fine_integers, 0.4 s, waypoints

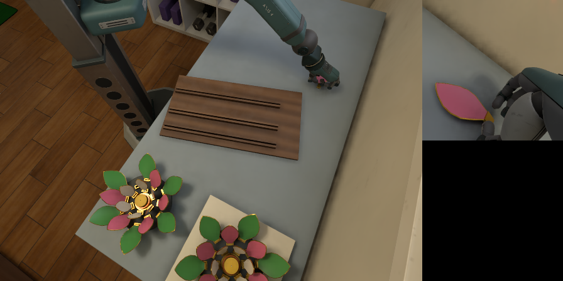R 748 -334 10, 12 9 -99, 79 -61 4, 13, tips 17 27 106, 18 66 107, 6 43 74. Base. Camera 256 -769 710, 4 39 -92, 98 -19 -4
74756,-33448,972,-27872,-13680,-2270,1295,1708,2698,10593,1751,6638,10727,615,4348,7441,0,0,0

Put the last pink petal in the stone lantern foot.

74847,-33287,-311,-27896,-13676,-2280,1312,1718,2701,10563,1746,6651,10733,588,4415,7445,-2,0,-4
